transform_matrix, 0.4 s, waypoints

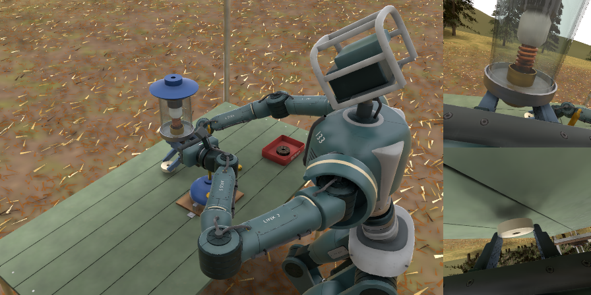R 710 -142 42, 54 55 -63, -70 71 2, 53. L 522 107 361, 91 -42 0, -42 -91 0, 46. Base. Camera 16 1014 1015, 31 -77 -56, -93 -37 0
right matrix: -0.461 -0.702 0.543 0.710 -0.435 0.712 0.551 -0.142 -0.773 0.018 -0.634 0.042; gripper: 0.053
left matrix: -0.002 -0.421 0.907 0.522 -0.003 -0.907 -0.421 0.107 1.000 -0.003 0.001 0.361; gripper: 0.046
base: 0.000 0.000 0.000

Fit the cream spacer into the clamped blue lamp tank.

right matrix: -0.389 -0.802 0.454 0.644 -0.497 0.597 0.630 -0.143 -0.776 0.020 -0.631 0.193; gripper: 0.043
left matrix: -0.007 -0.421 0.907 0.522 -0.001 -0.907 -0.421 0.107 1.000 -0.004 0.006 0.363; gripper: 0.036
